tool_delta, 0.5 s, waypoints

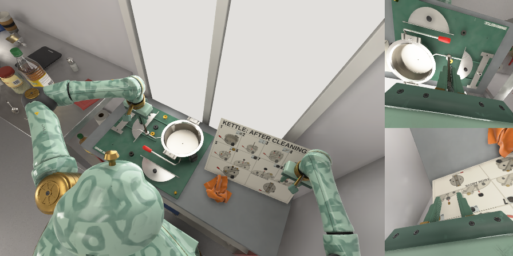R 411 790 238, 2 100 1, -87 1 49, 38. L -202 735 493, 0 100 0, -87 0 49, 8. Base. Camera 966, 2 85 53, 100 -2 0

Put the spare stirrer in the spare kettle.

R500500500500500500500 L436396492500499501492 B500500500
